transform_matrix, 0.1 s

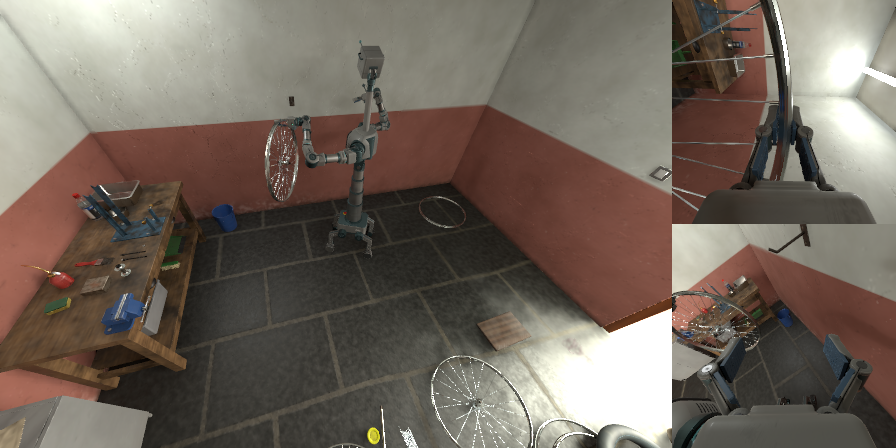R 153 -436 1449, 93 14 -35, 0 -93 -37, 96. L 627 242 1458, 91 41 0, 1 -1 100, 12. Base. Camera -95 1818 2141, 11 -69 -71, -98 -19 3
right matrix: 0.374 0.003 0.928 0.153 -0.342 -0.929 0.141 -0.436 0.862 -0.370 -0.346 1.449; gripper: 0.096
left matrix: -0.413 0.006 0.911 0.627 0.911 -0.009 0.413 0.242 0.010 1.000 -0.002 1.458; gripper: 0.012
base: 0.000 0.000 0.000

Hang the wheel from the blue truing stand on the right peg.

right matrix: 0.373 0.003 0.928 0.151 -0.341 -0.929 0.140 -0.436 0.863 -0.369 -0.346 1.449
left matrix: -0.413 0.006 0.911 0.626 0.911 -0.014 0.413 0.242 0.015 1.000 0.001 1.462; gripper: 0.000
base: -0.060 -0.024 -0.074
